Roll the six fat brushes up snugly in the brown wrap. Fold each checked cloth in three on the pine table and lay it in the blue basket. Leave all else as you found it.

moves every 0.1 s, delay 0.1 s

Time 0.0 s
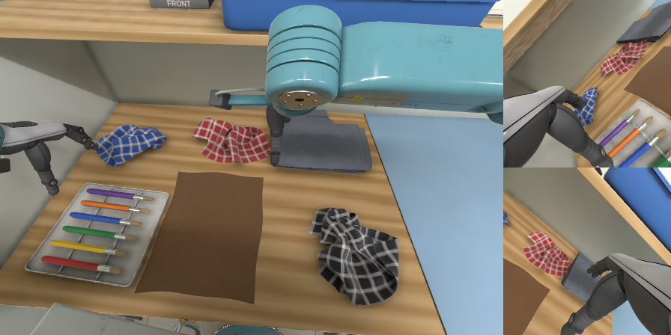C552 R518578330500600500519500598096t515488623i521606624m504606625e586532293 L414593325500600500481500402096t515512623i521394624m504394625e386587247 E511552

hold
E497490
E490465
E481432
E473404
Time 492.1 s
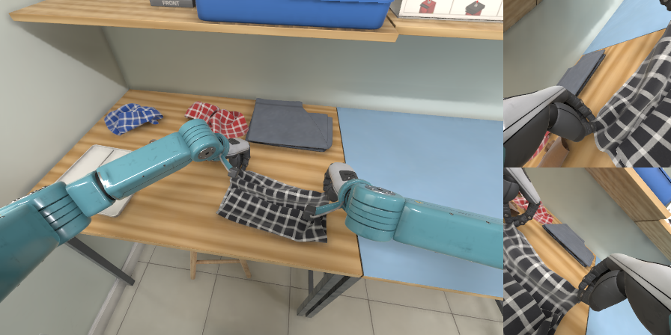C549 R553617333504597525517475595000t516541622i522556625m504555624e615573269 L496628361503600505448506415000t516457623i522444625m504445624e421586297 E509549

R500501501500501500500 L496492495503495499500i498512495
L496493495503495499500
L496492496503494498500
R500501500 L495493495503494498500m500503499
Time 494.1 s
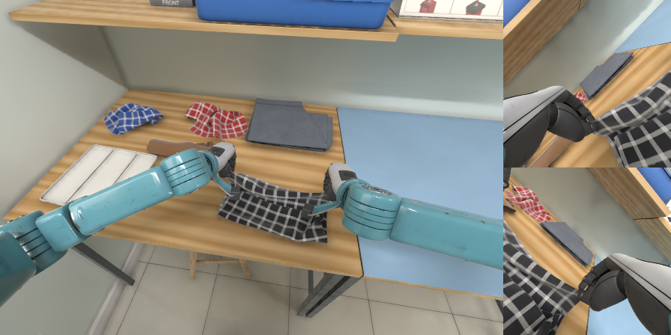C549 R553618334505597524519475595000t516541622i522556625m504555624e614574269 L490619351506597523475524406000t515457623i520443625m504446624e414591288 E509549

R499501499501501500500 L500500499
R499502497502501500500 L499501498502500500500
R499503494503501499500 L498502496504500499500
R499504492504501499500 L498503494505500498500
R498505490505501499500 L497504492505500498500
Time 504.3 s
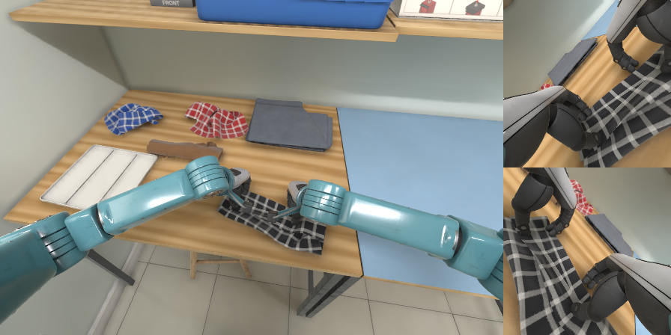C549 R533636330500600496503504600042t516517624i521574626m504574625e599582276 L496636340499600497463497407038t515478624i521425625m504425625e421594289 E509549

R502503497t498491500i500504500m500505500 L498502498t500504500i500496501m500493502
R502502497i500503500m500503500
R501502496t497489501i500505500m500504500 L498503499t500503500i500496500m499493501
R501503496 L498503499m499494501
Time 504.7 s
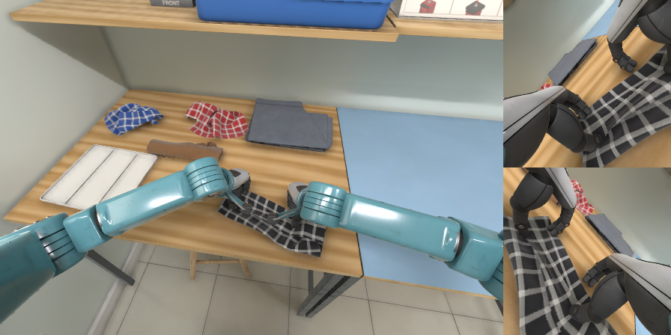C549 R533637329500600496503504600055t515509624i521579626m504579625e600583276 L496636340499600497463497407046t515482624i521421625m505421625e421594289 E509549

R501502497t497491500i500505500m500505500 L498503498t500503500i500496500m499493501
R501502497i500504500 Lt500503500
R501502497t498495499i500506500m500506500 L498503499t500504500i500497500m499493501
R501503497t499497500i501506500m500505500 L498502499
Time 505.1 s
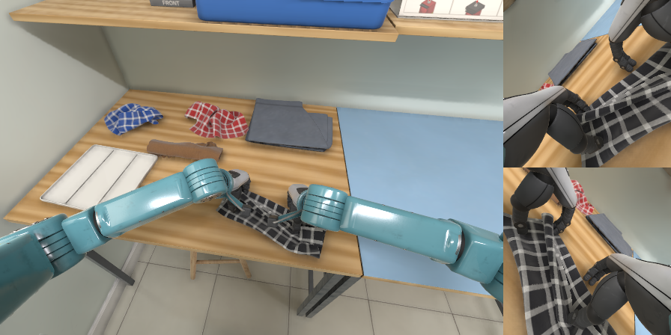C549 R533637328500600496503504600065t514503624i521583626m504584625e600583275 L496636339499600497463497407051t515485624i521418625m504419625e420594288 E509549

R501502498t500497500i501508500m500507500 L498502498t500504500i500496500m499493501
R501502498m500507500 L498503499i500498500
R500502497t501497500i500508499m500508500 L498503499t500504500m499493500
R500502497 L498502499i500501500
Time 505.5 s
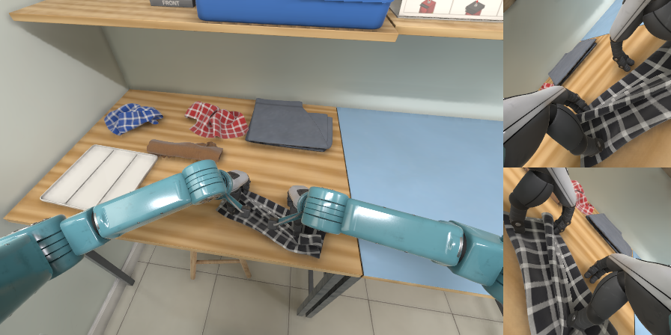C549 R533637326500600496503504600076t514500624i522593625m504591625e600583275 L496636338499600497463497407059t515489624i521415625m504414625e420594288 E509549

R500502498t501496500m501508500 L498502498t501504500i500499500m499493500
R501502498t500498499i500499500 L498502498
R501502498
Rt500501500i500497501
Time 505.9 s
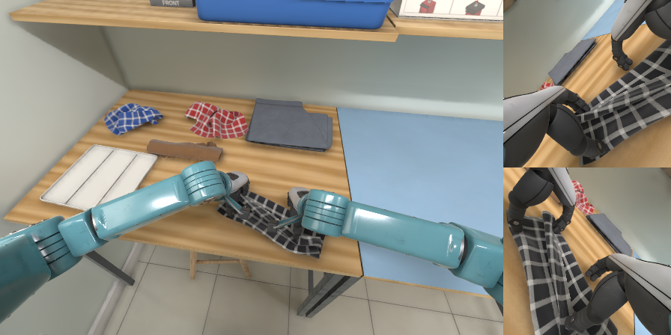C549 R533637325500600496503504600081t515499624i521593625m505595625e601583274 L495636337499600497463497407064t515492624i521414625m504411625e419594288 E509549

R500502500m500502500 Lm500499501
Rt500501501m499501501
Rt500502500m499500501 Lt500496500i500502500
L499503500t500492500i500505500m500502500
Rt501502500m499499501 Lt500489500i500507500m500503500
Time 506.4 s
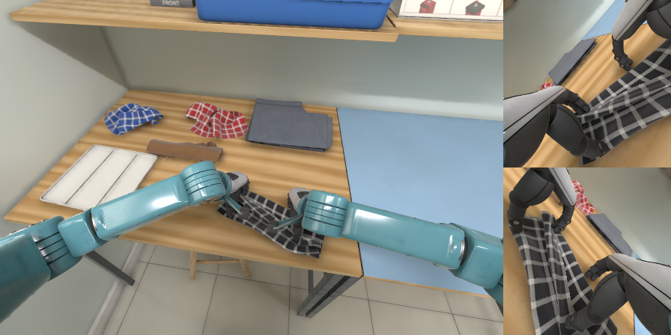C549 R533637325500600497503503600078t515500624i521592626m504595625e601584274 L495636337499600497463497407062t516490624i521415625m504411625e419594288 E509549

Rm500498501 Lt500492500m500504500
Lt500496500m500504500
Rt500501501m500498501 Li500503500m500505500
Rm500497501
